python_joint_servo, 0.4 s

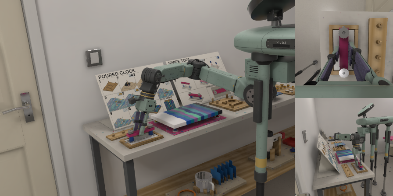R joints -8 104 -81 104 -83 77 24, 454 509 48, 1 34 -94, 100 0 1, 23. Torso joints 581. Base. Camera -660 1100 539, 83 -48 -26, -52 -85 -9
arm.servo_j([-0.143, 1.807, -1.420, 1.815, -1.452, 1.341, 0.422])
arm.gripper.move(0.023)
torso.move(0.581)
base.move(0.000, 0.000, 0.000)

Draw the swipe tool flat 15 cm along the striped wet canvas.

arm.servo_j([-0.143, 1.810, -1.416, 1.813, -1.448, 1.345, 0.421])
arm.gripper.move(0.000)
